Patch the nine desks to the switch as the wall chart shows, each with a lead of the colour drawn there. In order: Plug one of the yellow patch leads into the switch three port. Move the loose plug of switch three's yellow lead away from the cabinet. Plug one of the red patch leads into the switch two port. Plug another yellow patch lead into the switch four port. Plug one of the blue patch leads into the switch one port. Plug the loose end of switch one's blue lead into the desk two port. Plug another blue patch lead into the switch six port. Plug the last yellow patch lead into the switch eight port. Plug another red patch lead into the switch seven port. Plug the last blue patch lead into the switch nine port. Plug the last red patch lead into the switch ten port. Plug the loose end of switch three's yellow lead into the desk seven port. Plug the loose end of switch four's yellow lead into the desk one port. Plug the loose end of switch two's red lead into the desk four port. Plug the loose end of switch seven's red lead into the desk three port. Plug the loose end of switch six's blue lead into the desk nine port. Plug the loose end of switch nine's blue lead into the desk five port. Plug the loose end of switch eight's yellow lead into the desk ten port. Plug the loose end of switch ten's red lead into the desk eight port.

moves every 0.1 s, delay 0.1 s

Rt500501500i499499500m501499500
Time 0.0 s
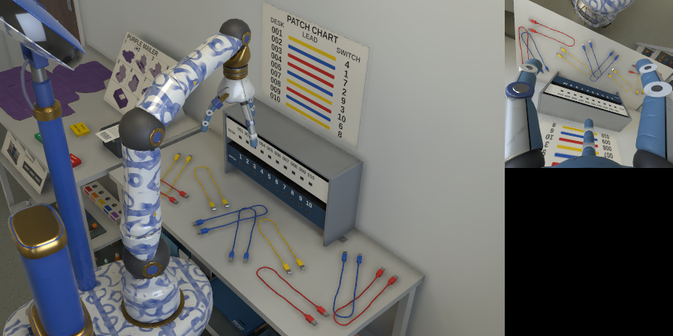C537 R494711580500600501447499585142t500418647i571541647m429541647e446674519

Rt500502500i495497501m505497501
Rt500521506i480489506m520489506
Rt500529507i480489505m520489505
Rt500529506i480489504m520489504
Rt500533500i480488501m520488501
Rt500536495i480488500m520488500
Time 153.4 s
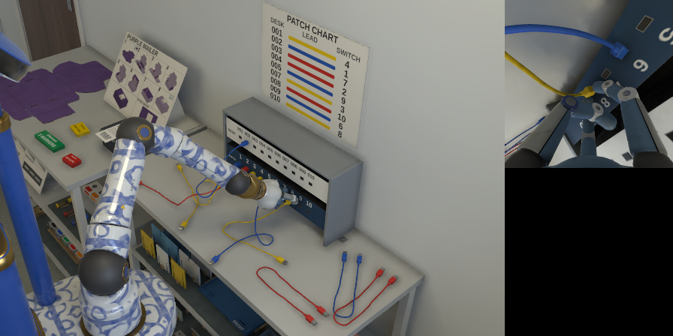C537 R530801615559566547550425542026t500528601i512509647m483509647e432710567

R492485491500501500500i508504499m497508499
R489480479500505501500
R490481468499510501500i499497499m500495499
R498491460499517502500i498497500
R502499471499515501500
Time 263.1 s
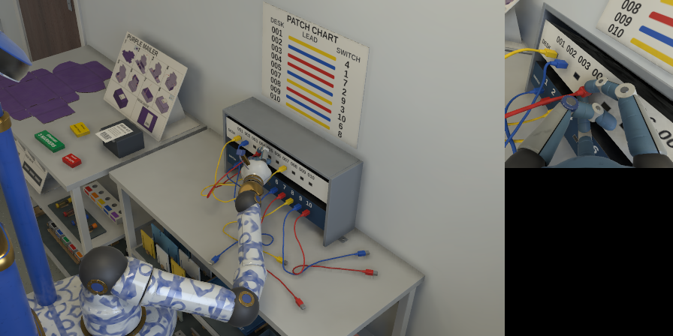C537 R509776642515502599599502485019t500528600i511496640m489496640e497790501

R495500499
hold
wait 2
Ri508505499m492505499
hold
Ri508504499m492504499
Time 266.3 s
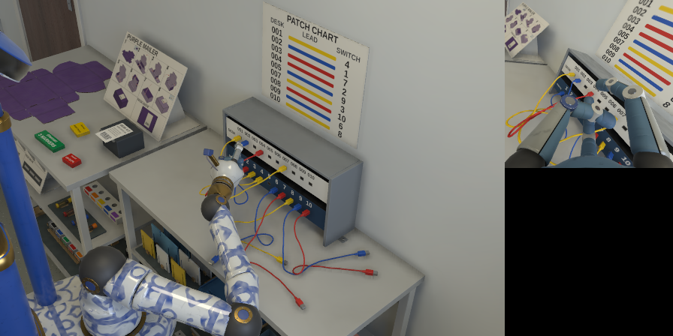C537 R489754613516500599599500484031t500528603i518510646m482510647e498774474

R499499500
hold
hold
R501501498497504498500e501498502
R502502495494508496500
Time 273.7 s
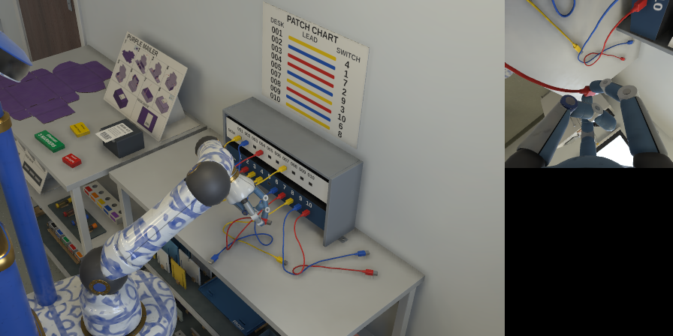C537 R508781574557581483577441476019t500527600i512503644m488504644e480700509

R467489547500476500500e495500520
R469489548501476499500e496502520
R474489550501476499500e498505521
R482489552501476499500e500508521
R491490555501476500500e502511520
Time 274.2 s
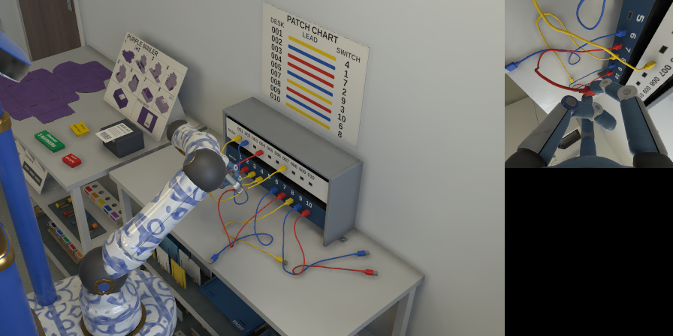C537 R491775600559580508579440511019t500527600i512503644m488504644e478701521

R498491557501476500500e504515520
R503491557501476499500e506518521
R507493555501478499500
R513499549501482499500
R518506541502488499500
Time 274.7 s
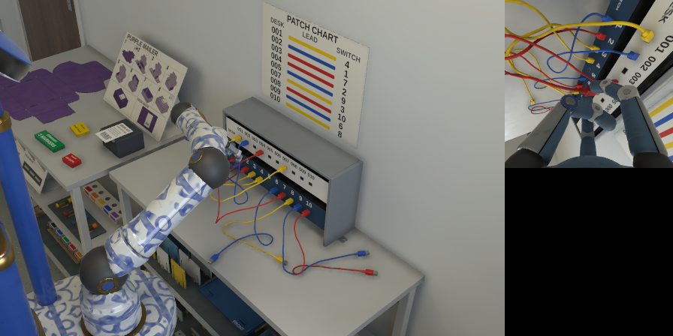C537 R489770631550580532567440543019t500527600i512503644m488504644e479709533

R519509528502494500500
R518510517501498500500
R512507507
hold
hold
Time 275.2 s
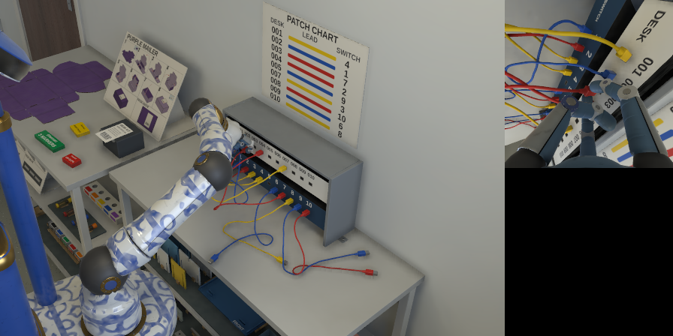C537 R497774645546580538562440550019t500527600i512503644m488504644e480717541

hold
R502500500498501502500t500501501
R503500500496501505500t500501502
R504500501t500501502
R504500502t500500502
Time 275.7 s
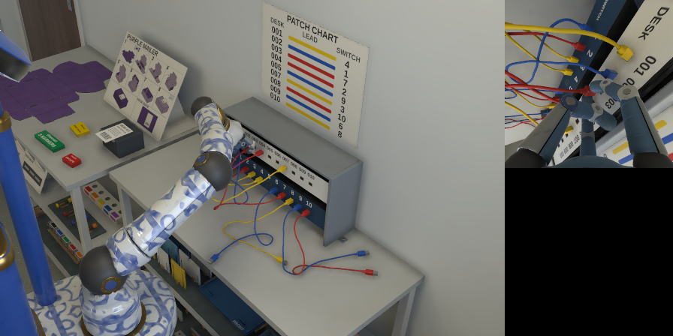C537 R497775645544582536564443551020t500528601i512503644m488504644e480718542

R504499503
R504499504t500500499
R505500504
R506500504
hold
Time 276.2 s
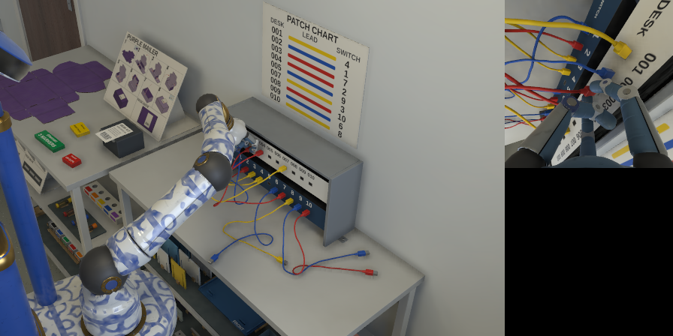C537 R500775647543583535565444552020t500528601i512503644m488504644e480719543

hold
hold
Rt500500501i482495489m518494489
hold
Rt500500501m518495489
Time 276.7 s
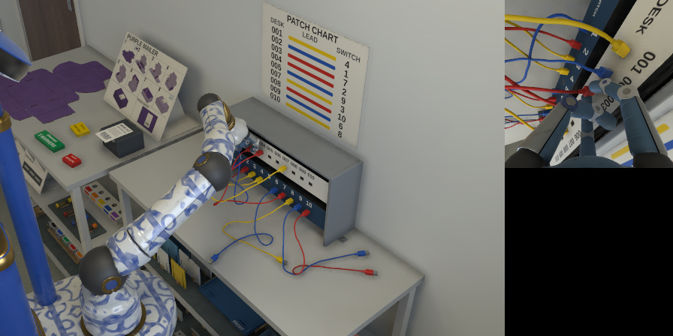C537 R500775647543583535565444552020t500528601i512501643m488502643e480720544

Ri482498490m518497490
Rt500500499
Rt500499498
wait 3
R502500502502500497500
R504501503505500494500
R505502504507501491500e503500495
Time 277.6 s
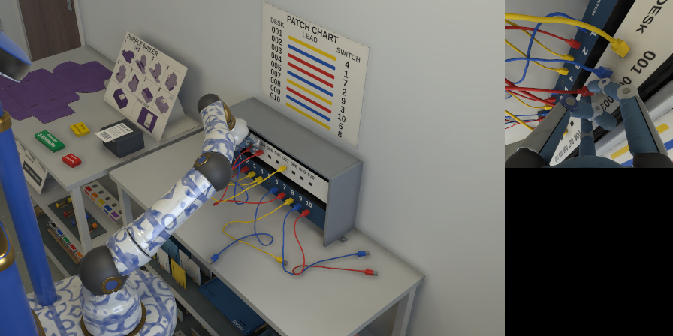C537 R501775648545582536564442551019t500527600i512500642m488500643e480720544

R506502504508501490500e502499495
R506501505508500490500
R507500505507499491500
R508501506505500494500
R508501506
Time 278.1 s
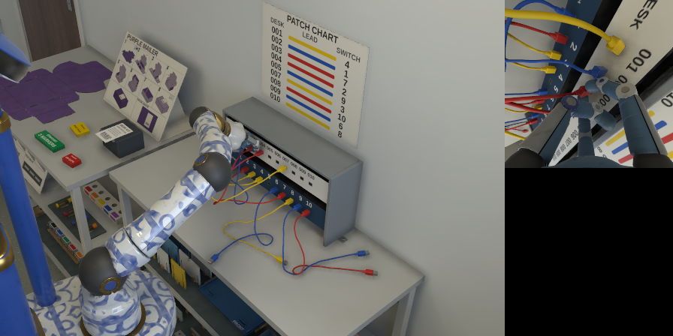C537 R503774650557568546553427542019t500527600i512496640m488496640e480718541

R507500504
R506501503
R502502500
R499503498
R496503496
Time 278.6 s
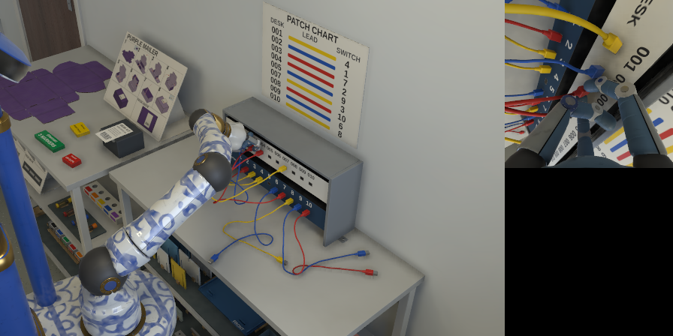C537 R503774650558566548552425540020t500527600i512494639m487495640e480718541

R495503495
R497502496
hold
hold
Ri499502498m500502498
Ri508504499m492505499
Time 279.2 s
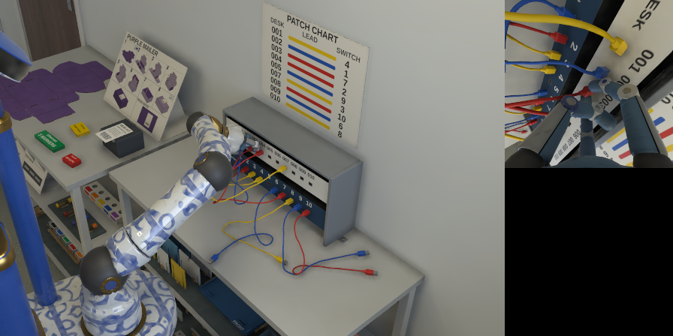C537 R502775649559566548552424540019t500527600i513501642m488501643e480717540

R499500499i508504499
Rt500501501i508504498m492504498
Rt500501502i508504498m492503498
Ri508504498m491503498
Ri510505499m488504500
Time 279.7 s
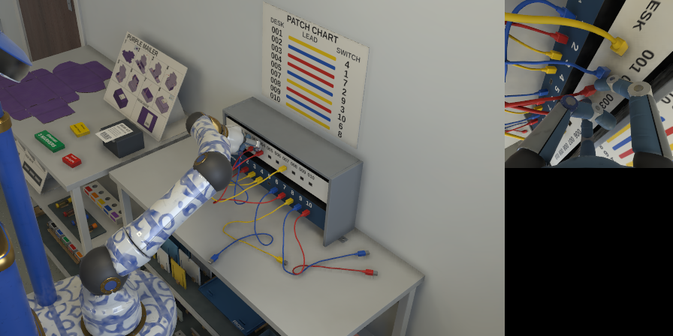C537 R502775648559566548552424540033t500528602i522507639m480507639e480717540

Ri510504502m488503503
Ri509502505m491501505
Ri504498504m496498504
Ri501495503m499495503
Ri500493503m501494503
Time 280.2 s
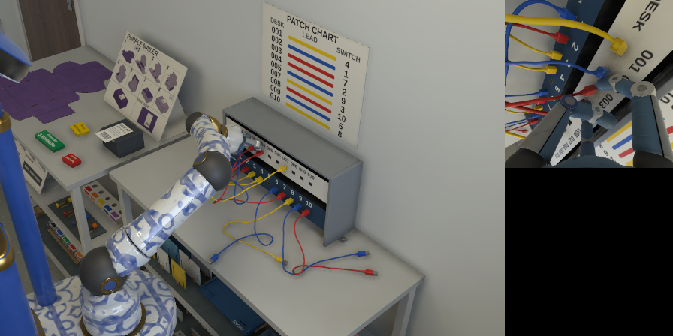C537 R501775648559565547552424540035t500529602i523508640m478508640e480717540

Ri500493503m501495503
Ri501495503m500497503
Ri503499501m497501502
Ri505502499m495504500
R499501500i507505497m493506498
R494493495i507506498m493506498
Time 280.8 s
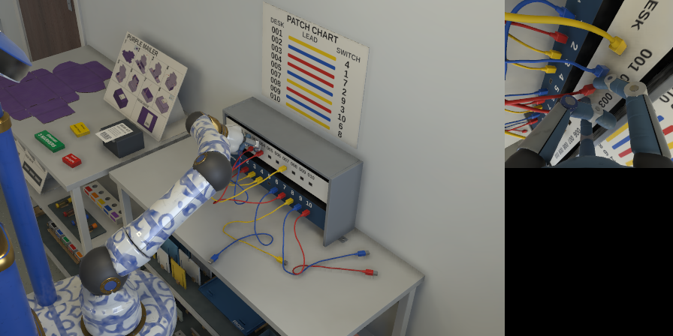C537 R502775648559565548552424540031t500529602i521504642m480505643e480717540

R488483490500501500500i507506497m493505497
R479477483500506500500i502504501m499502500e492483494
R473477479499512501500i494500503m505499503
R475487476498520502500i491499502m509498502
R479498474498528503500i491498502m509497502
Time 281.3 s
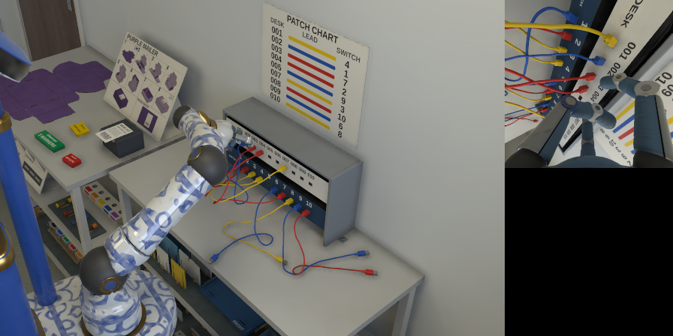C537 R494767641562566542555425536041t500529602i526511641m475511641e477710538

R485505471499531503500i494499503m505499503
R489506468499532503500m502500503e487503519
R493507467499532503500i499501504m500501503e491507517
R494509467499532503500i500501502e492506515
R494509466499533503500e487498512
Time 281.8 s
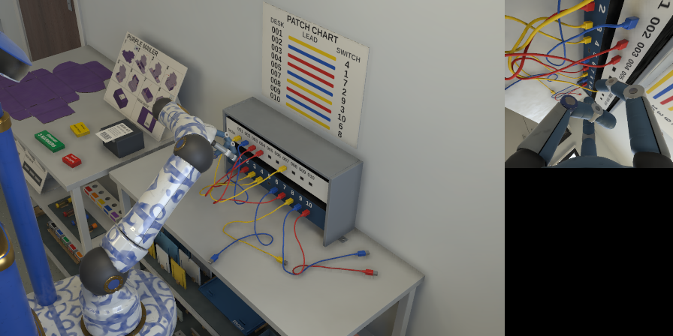C537 R487768624572570505570428502030t500528602i518510645m482510646e469708546

R494508466500533503500e482491509
R495507466500532503500e485492505
R495507466501532503500
R495508466501533503500
R496509466501533503500
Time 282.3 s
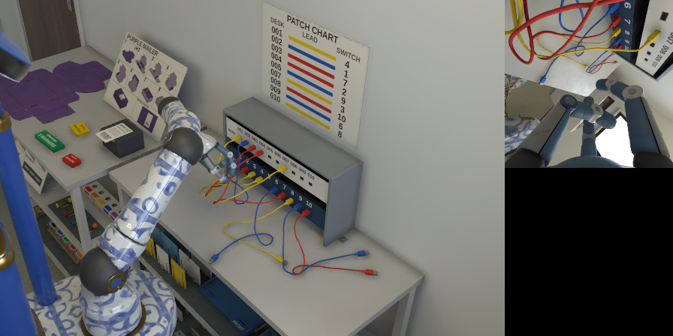C537 R483772605560573466562432462031t500529602i518511647m482510647e463706549

R496509465502532503500
R496508465502532503500
R496509466502532502500
R497511470502532502500
R498516475502532502500
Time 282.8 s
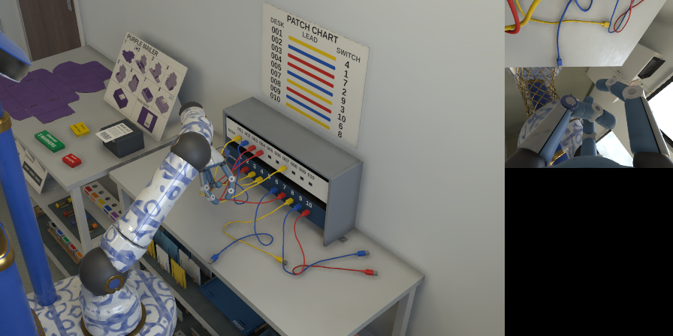C537 R480777586529576443533436431031t500529602i518511647m482510647e468706544

R499522481502532502500
R501528489503532501500
R502532496503532500500
R502535498503532500500
R502536499503530500500
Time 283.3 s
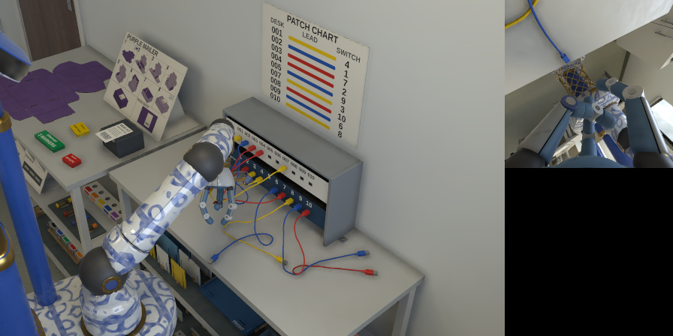C537 R479790578492579440489439421031t500528602i518511647m482510647e476711539

R502536499503527500500
R502534499502523500500
R501530499502515499500
R500525500502507499500
R500514500501502500500
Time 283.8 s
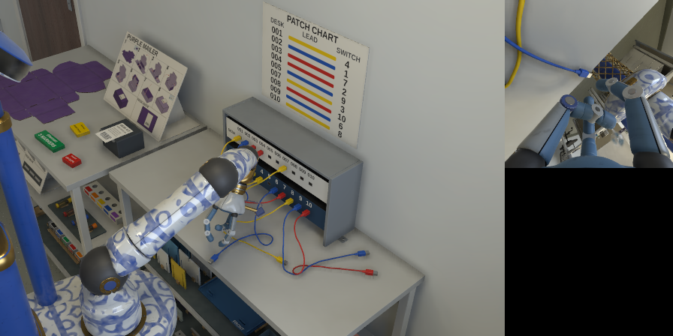C537 R479808578468581452455442432031t500529602i518511647m482510647e484719537

hold
R500500500
hold
R499500499
R497503496
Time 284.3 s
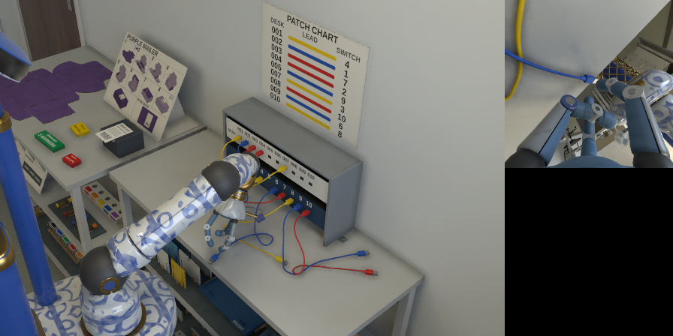C537 R479812578467582453453442433031t500529602i518511647m482510647e485721537

R496506494500499500500
R497513495500498500500
R498518497
R499515499
R500509500
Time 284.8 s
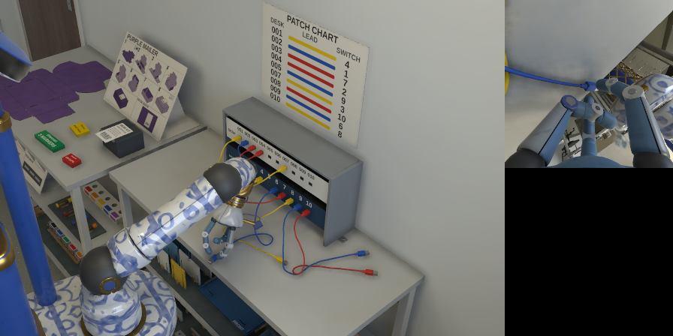C537 R477818575468582452455442432031t500529602i518511647m482510647e486723537

R500504500
hold
R500500500
hold
Ri494496500m507496500
Ri487492493m513492493
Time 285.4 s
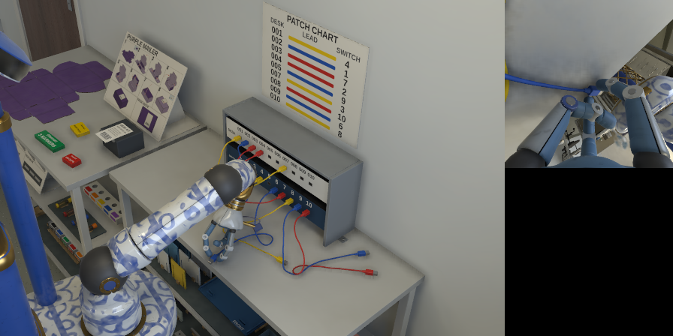C537 R477820576468582452455443432031t500528602i518511647m482510647e486724538

Ri487492493m513492493
Ri487493492m513493492
Ri486496492m515496492
Ri485498492m516499492
hold
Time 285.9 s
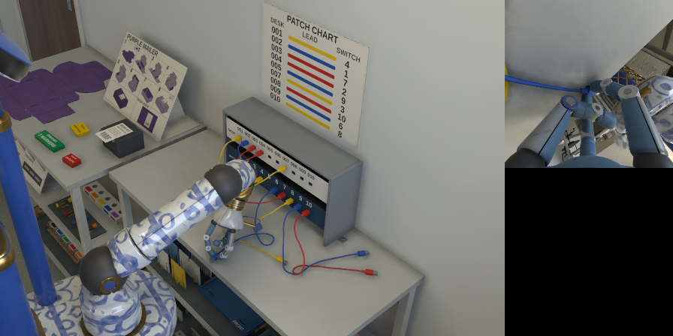C537 R477820576468582452455443432020t500528602i513503643m488503644e486724538

hold
hold
hold
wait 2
R500488500
R500475500500499500500e498488493
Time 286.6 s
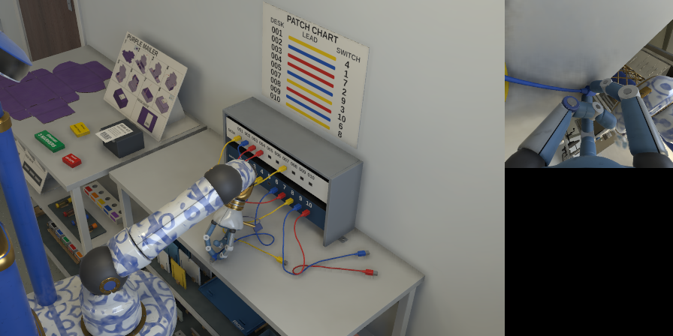C537 R477820576468582452455442432020t500529602i513503643m488503644e486724538

R499462499500495500500
R499455500500489500500
R499457501499479500500
R499463501499471500500
R500471501499469500500
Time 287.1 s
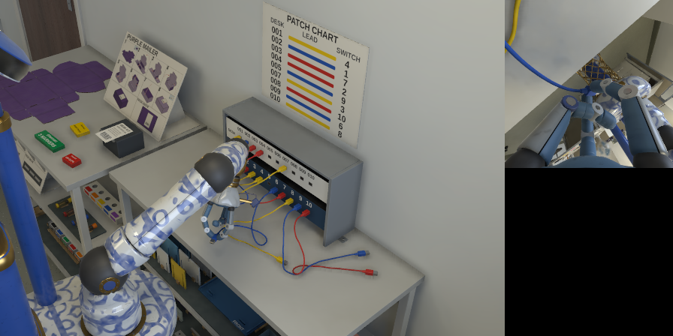C537 R477799576480582447471443423020t500529602i513503643m488503644e482714535

R503475502499468500500
R508480504499468500500
R512484507499468500500
R516487508500468499500
R519489508500468499500
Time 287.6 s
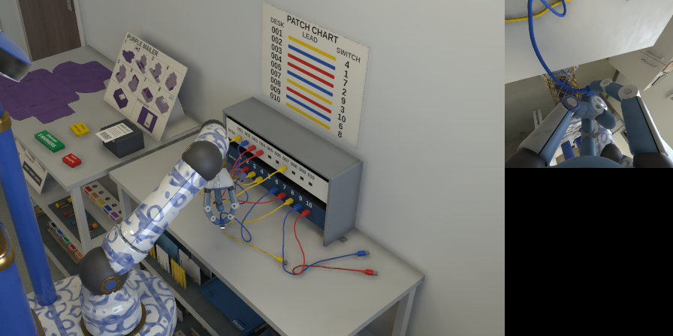C537 R482788578513582444519442421020t500529602i513503643m488503644e475707537

R520490508499468500500
R521490509499468500500e499493490
R521490509500468499500e500491486
R521489508500468499500e499489482
R521489508500468499500e499488479
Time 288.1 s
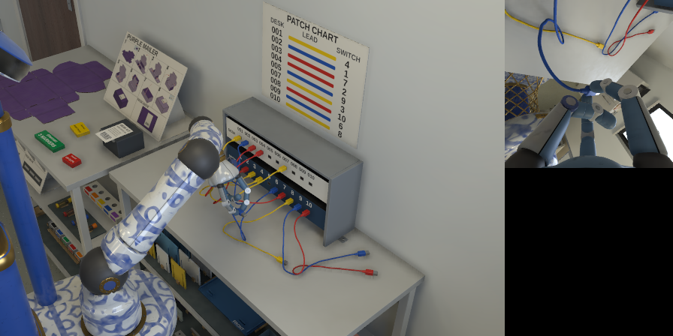C537 R494782583543581460560442445020t500529602i513503643m488503644e473702533

R521490508500468500500
R521490508500468500500
R521490508500468499500
R522490507500468499500
R523489507500468499500e505495466
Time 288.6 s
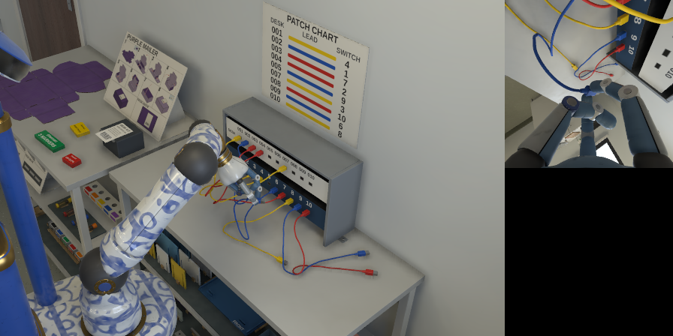C537 R506777589558581491580442489020t500529602i513503643m488503644e473696520

R523489508500468500500
R523490508500468500500
R523490508500468499500
R525491509501469499500
R529497513501473500500
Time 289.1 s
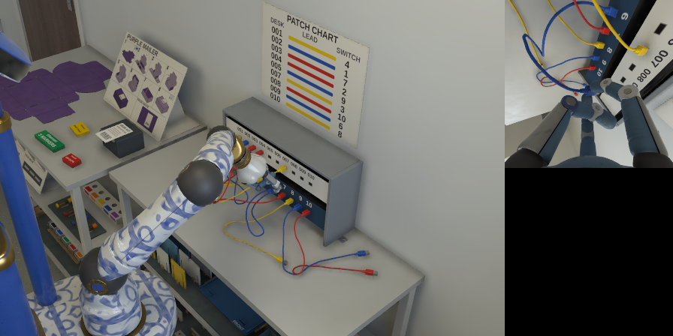C537 R518771594553581524573442536020t500529602i513503643m488503644e477696503

R531504517500478500500e525528491
R526509517500488499500e521525503
R519510514
R509507509
R503503503500500500500
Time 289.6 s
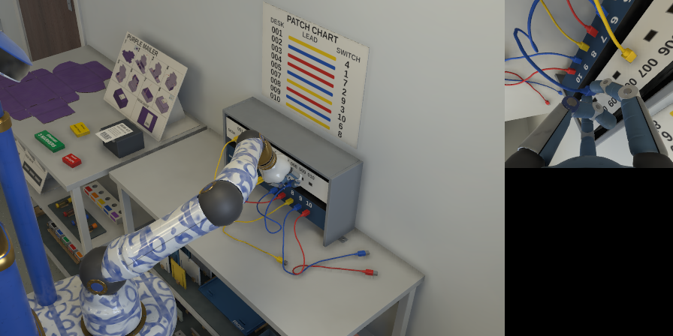C537 R531774603545581537561442554020t500529602i513503643m488503644e487708500

hold
hold
R500500501
R502499503500501500500
R505498506500502500500
R506499506499502500500
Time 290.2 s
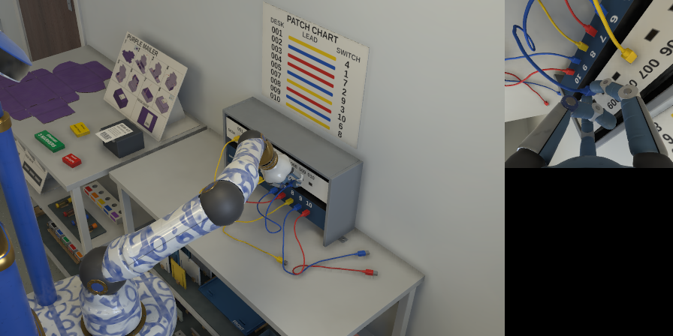C537 R532775603545581537561442553020t500529602i513503643m488503644e488709502

R506499504t500500498
R505500504
R506500505
hold
R502499502
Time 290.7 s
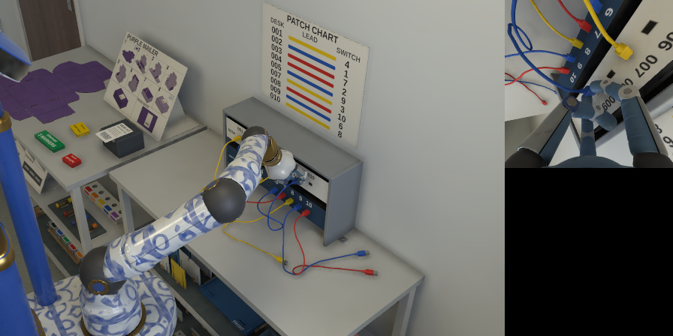C537 R535775606546582535562442553020t500528600i513503643m488503643e489710505

hold
hold
R500501501500500498500
R500501501500500496500
R502501503501500495500
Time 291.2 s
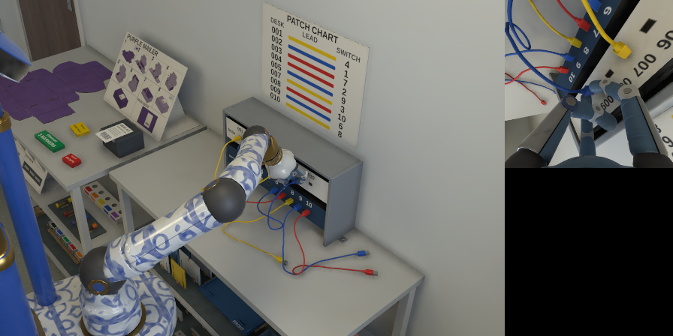C537 R535775606547581535562442553020t500528600i512502642m488502643e489710506

R504501504502500496500
R504501503
hold
hold
hold
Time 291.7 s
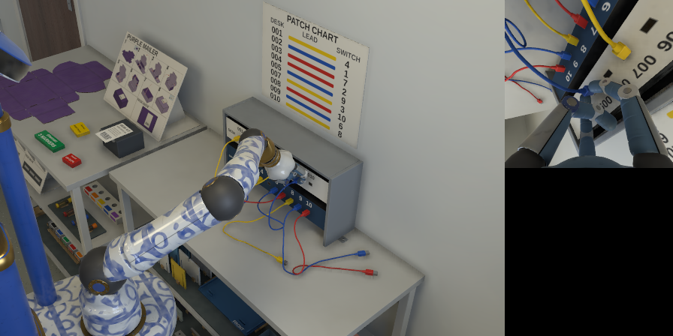C537 R536775607551578536559438552019t500528600i512501642m488500642e488709506

Rt500500501i483497491m518497490
Rt500500502m519498490
Ri482498491
Rm518500491
hold
Rt500500499
Rt500499498
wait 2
